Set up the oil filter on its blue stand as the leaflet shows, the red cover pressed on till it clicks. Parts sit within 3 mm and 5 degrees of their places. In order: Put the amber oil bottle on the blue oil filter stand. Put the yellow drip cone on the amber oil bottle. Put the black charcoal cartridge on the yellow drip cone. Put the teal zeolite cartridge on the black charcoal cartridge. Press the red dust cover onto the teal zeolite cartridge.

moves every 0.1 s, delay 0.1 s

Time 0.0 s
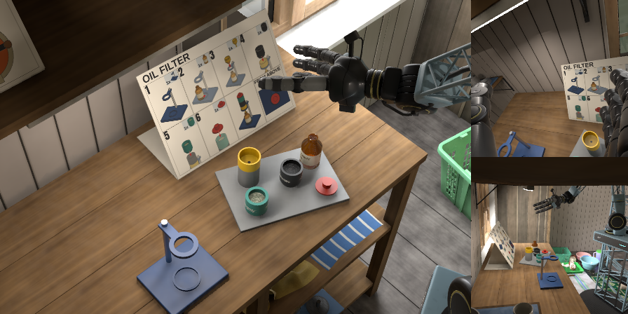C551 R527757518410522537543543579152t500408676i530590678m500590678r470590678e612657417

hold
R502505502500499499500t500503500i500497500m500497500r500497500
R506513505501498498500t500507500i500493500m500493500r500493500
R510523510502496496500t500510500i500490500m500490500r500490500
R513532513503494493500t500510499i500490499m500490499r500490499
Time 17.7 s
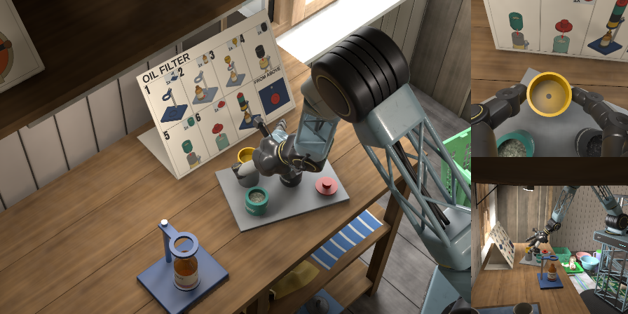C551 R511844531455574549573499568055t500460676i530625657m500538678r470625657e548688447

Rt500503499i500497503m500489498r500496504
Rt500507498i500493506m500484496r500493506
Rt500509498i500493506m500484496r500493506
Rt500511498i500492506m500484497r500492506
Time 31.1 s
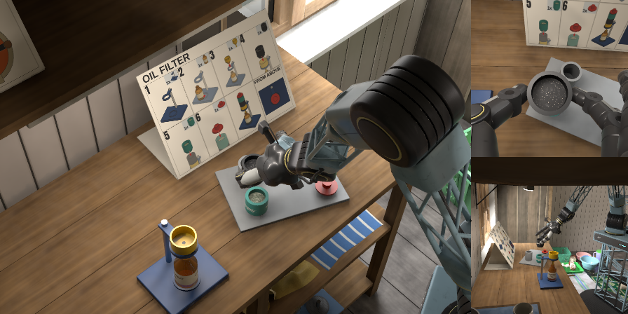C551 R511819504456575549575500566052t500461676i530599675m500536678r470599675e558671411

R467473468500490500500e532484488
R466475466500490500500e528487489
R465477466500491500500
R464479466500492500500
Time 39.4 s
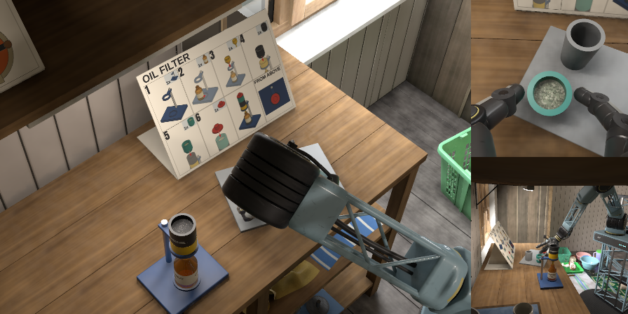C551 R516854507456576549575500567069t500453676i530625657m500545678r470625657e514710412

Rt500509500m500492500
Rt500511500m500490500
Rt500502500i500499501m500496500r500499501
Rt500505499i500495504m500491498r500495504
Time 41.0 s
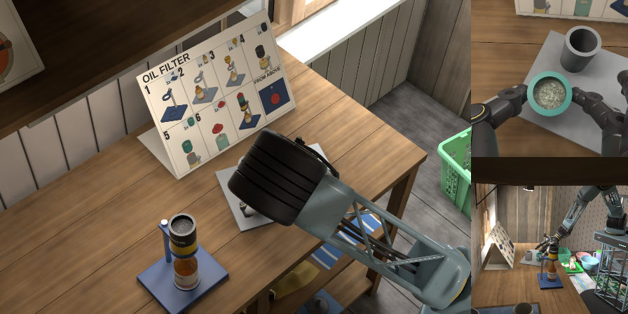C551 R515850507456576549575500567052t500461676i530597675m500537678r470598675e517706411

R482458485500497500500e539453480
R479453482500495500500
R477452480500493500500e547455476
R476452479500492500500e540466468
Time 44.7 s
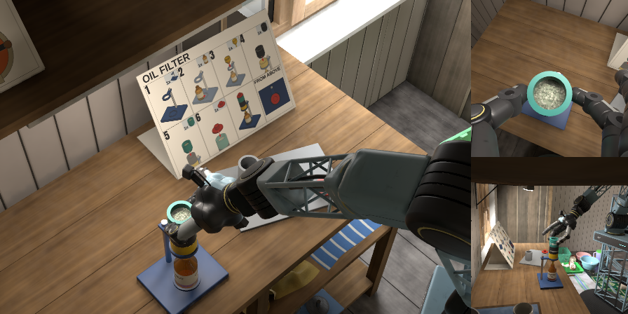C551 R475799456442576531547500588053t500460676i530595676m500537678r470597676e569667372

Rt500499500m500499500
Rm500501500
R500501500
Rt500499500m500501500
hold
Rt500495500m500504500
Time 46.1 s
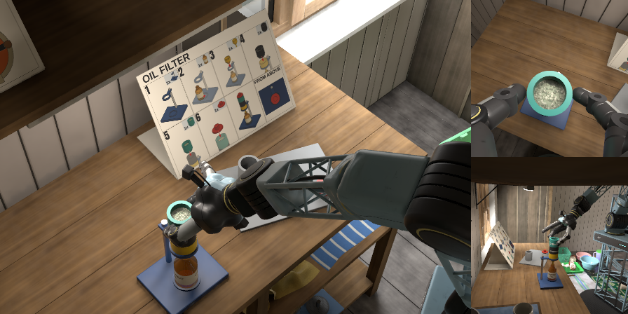C551 R475799456442576531547500588064t500455676i530619662m500542678r470620661e568667371

R500494500
R500485500i500503498
R503477502r500501499
R505475507e535484529
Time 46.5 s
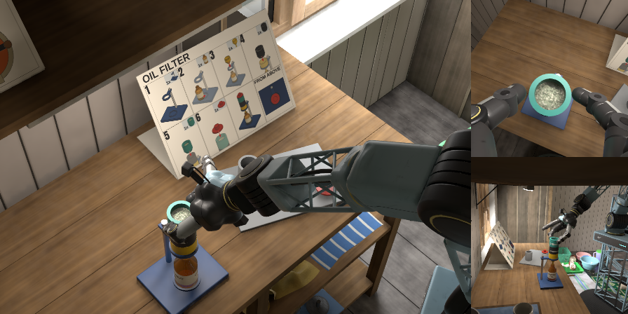C551 R475795456442576531547500588064t500455676i530625657m500542678r470624657e572665374

R507477514e525490516
R513481525500502500500e514496505
R520485536500505499500
R526489545500507499500
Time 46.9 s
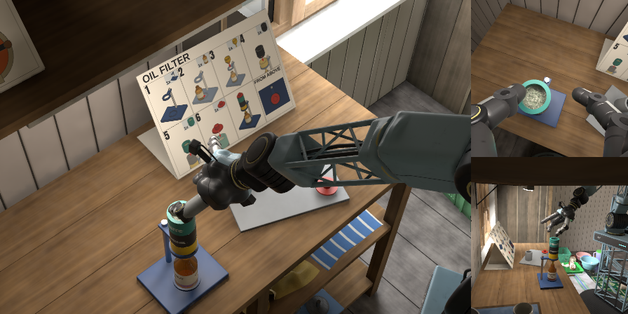C551 R479786464443576532549500587064t500455676i530625657m500542678r470624657e584660382

R529495547500507500500e499499510
R533503546500508500500e498499514
R536510542500509499500e493501512
R537518537500509499500e481505504
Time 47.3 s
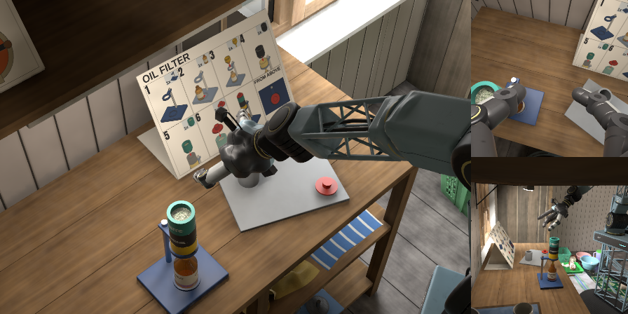C551 R494786485448576538559500581064t500455676i530625657m500542678r470624657e583660387

R538523533500510499500e472508501
R539528529500510499500e465512499
R539531525500511499500e458516498
R539535522500511499500e449522497
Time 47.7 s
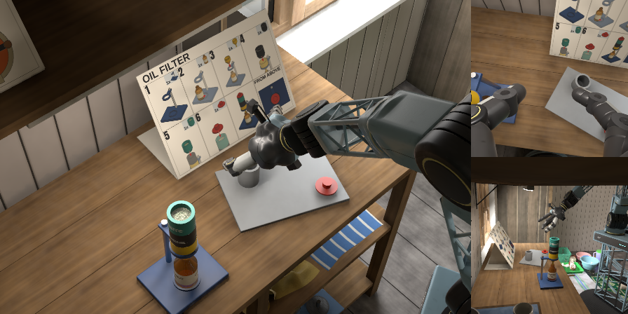C551 R508795496453577543568500573064t500455676i530625657m500542678r470624657e574662387

R538536520500511499500e444527499
R539537519500510499500e443532504
R539537519500510499500e445534510
R539537519500510499500e447536517
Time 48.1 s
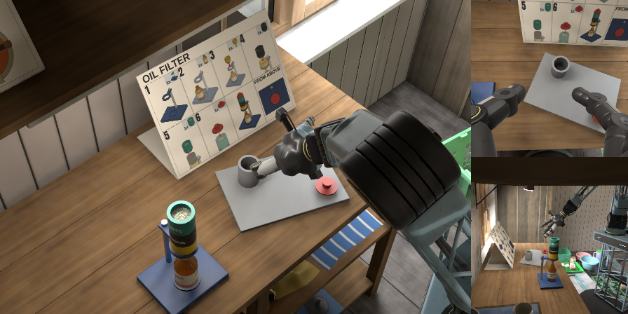C551 R526812505461578550579500561064t500455676i530625657m500542678r470624657e547676389

R539537519500510499500e450538523
R539536519500510500500e453540528
R539537518499509500500e457541534
R538537518499508499500e462542539
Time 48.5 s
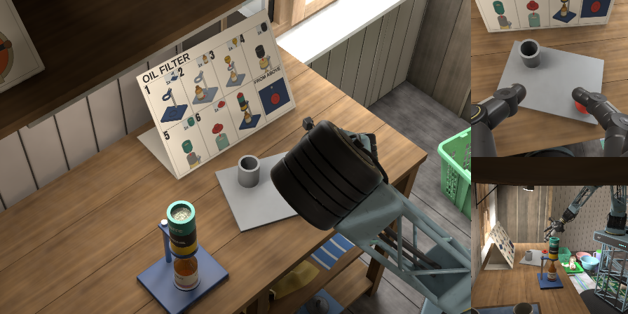C551 R543827512469578554587500550064t500455676i530625657m500542678r470624657e527693402

R538536518500508499500e467542541
R536533517500507499500e473541541
R532530515500505499500e480537539
R524524512500503500500e487530533
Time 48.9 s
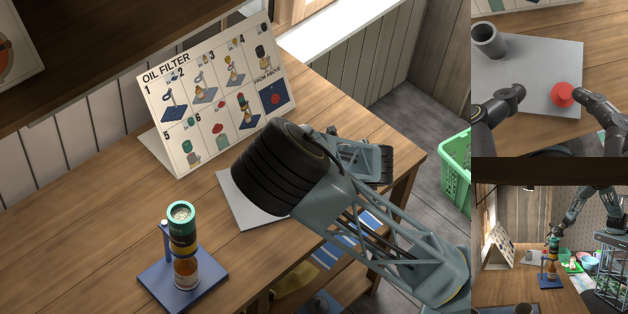C551 R557842519475579556591500541064t500455676i530625657m500542678r470624657e516709419

R518516508500502500500e492521524
R509507504
R503502501
hold
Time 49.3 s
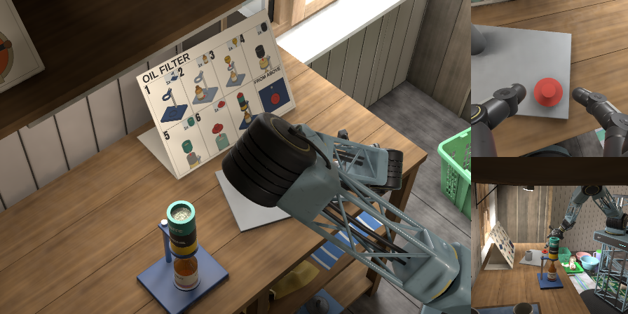C551 R562846522476579557592500540064t500455676i530625657m500542678r470624657e514715425

hold
R499507502t500502500m500498500
R498515504t500506500m500494500
R497521505t500509500m500491500
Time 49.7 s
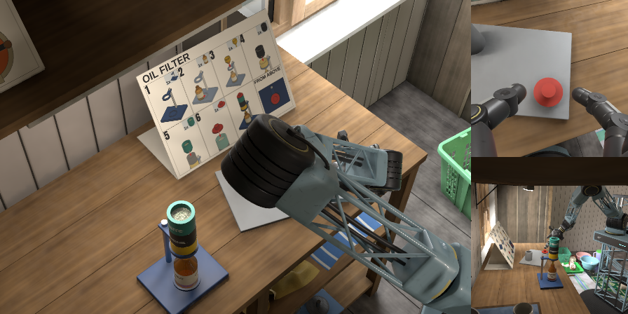C551 R562848522476579557592500540062t500456676i530625657m500541678r470624657e514716426

R497522505t500511500m500489500
R498520504t500503499i500499500m500496499r500499501
R498516503t500506499i500497503m500491498r500496503
R499508502t500502500i500501499m500498500r500501500
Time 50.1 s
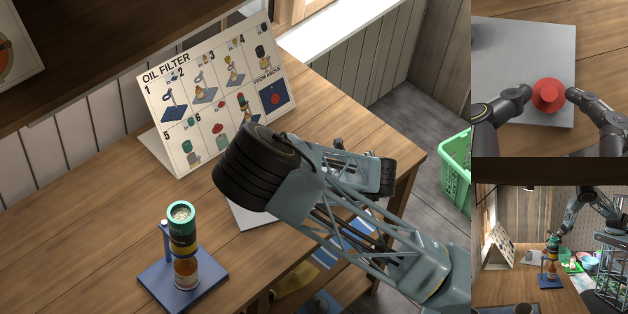C551 R561856524476579557592500540044t500464675i530623658m500532678r470624657e510725430

Rt500501500i500501499r500501499
Rt500505499i500499501m500494499r500498502
Rt500502501i500502498m500500501r500501500
Rt500502500i500502498m500497500r500500501
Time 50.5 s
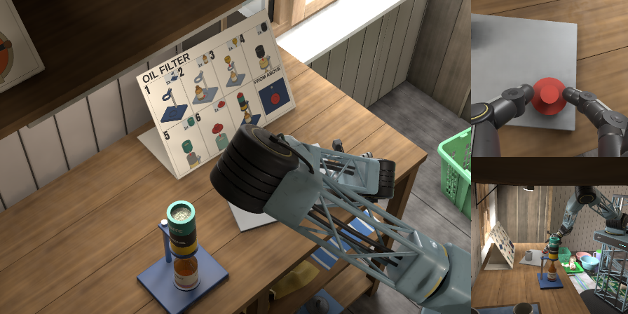C551 R561858524476579557592500540034t500469675i530622659m500526677r470623658e509728431

Rt500500501i500503498m500500501r500502499
Rt500504500m500496500
Rt500507500m500493500
Rt500510500m500490500
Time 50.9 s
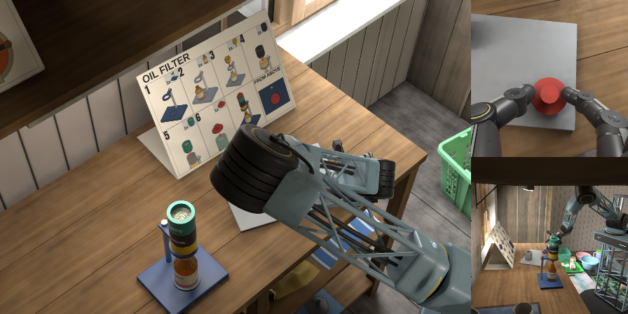C551 R561858524476579557592500540031t500470676i530624658m500525678r470624657e509728431

Rt500510500m500496500
Rt500501500
Rt500503498i500497503m500492496r500498502
Rt500506497i500493506m500484494r500494505
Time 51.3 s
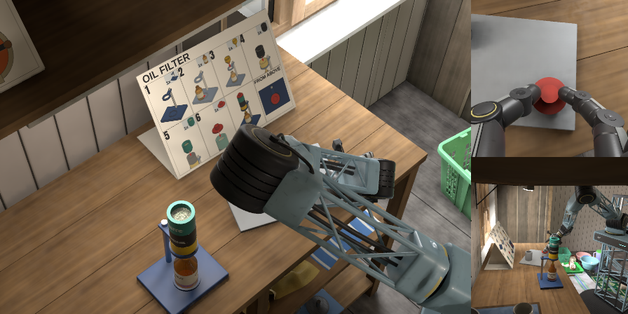C551 R561857524476579557592500540023t500476676i530624657m500522679r470625657e509727431

Rt500510496i500493506m500482493r500493506
Ri500492506m500484494r500492506
Rt500511496i500492506m500484494r500492506
Ri500492506r500492506
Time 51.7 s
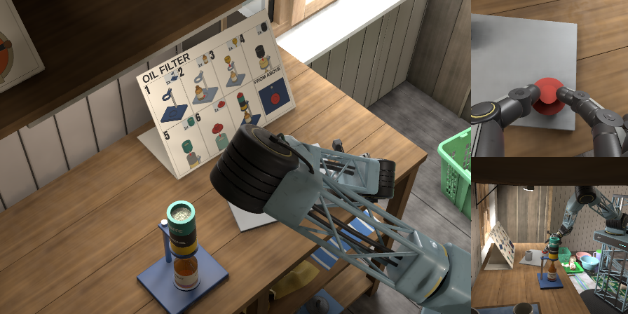C551 R561858524476579557592500540020t500476676i530614665m500519677r470615665e509728431

Ri500492505r500492505
Ri500492505r500492505
R500498500i500492505r500492505
R499492499i500492505r500492505
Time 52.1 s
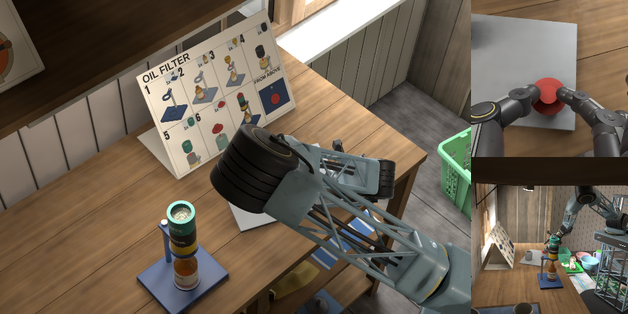C551 R561857524476579557592500540020t500476675i530605672m500519677r470605671e509727431

R497484498
R490477494500499500500
R480472490
R471469484499497500500
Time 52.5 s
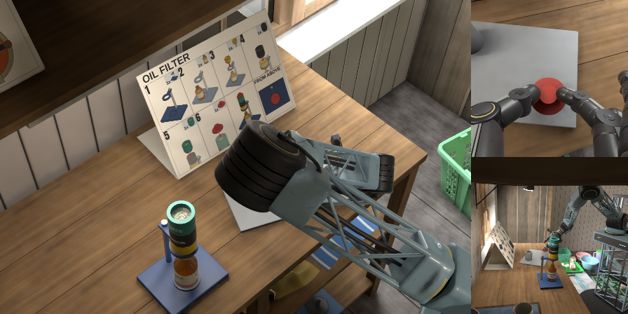C551 R558850523475579557591500540020t500476675i530599675m500519677r470600675e511721427

R464467480499494500500
R461466477500492500500
R460465475500491500500
R462465472500491500500
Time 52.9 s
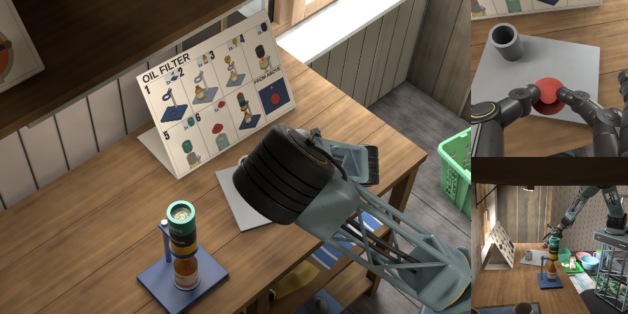C551 R541835513470579553587500550020t500476675i530599675m500519677r470599675e522699405

R464466472500490500500
R465467469500489500500
R465466468500489501500
R467466467500489501500
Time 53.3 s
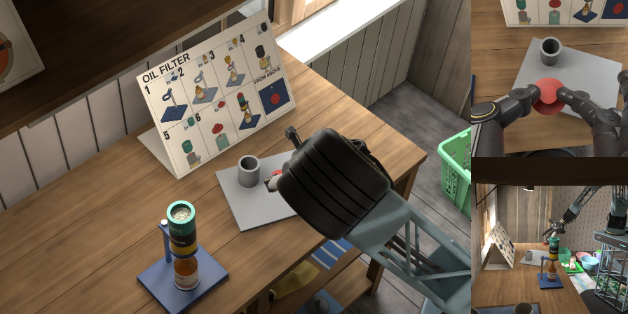C551 R528823502463579549580499560020t500476675i530599675m500519677r470599675e534686392

R467467467499489500500
R469468467499489500500
R471469468500490501500
R473471470500491501500
